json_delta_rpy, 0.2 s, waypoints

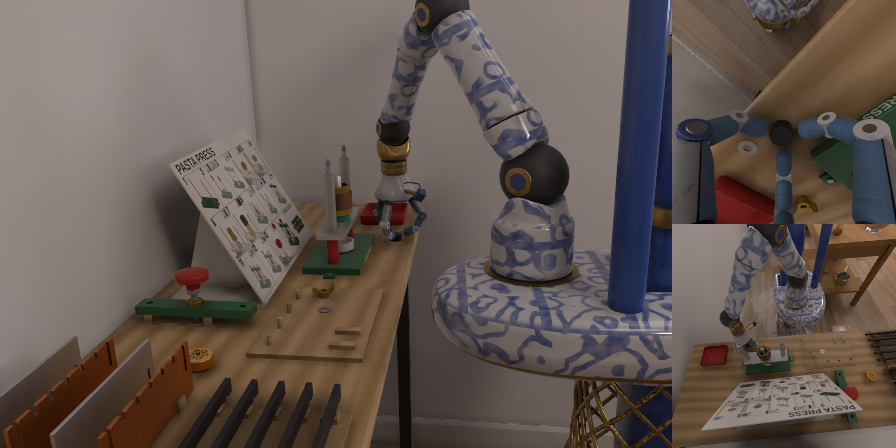R 322 -321 810, 1 -1 -100, 97 22 0, 34, tips 0 -27 132, 21 12 132, -21 12 131. Base. Camera 207 1108 1273, 17 -94 -29, -99 -16 -5

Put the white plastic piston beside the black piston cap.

{"arm": {"position": {"x": 0.0, "y": 0.0, "z": 41.8}, "rotation": {"roll": 0.0, "pitch": 0.0, "yaw": 3.5}, "grip": 0.23, "thumb": {"thumb_x": 0.0, "thumb_y": 1.5, "thumb_z": 0.5}, "index": {"index_x": 0.5, "index_y": 0.2, "index_z": 0.2}, "middle": {"middle_x": -0.2, "middle_y": 0.2, "middle_z": 1.0}}, "base": {"forward": -0.1, "left": 0.1, "turn_left": 0.0}}
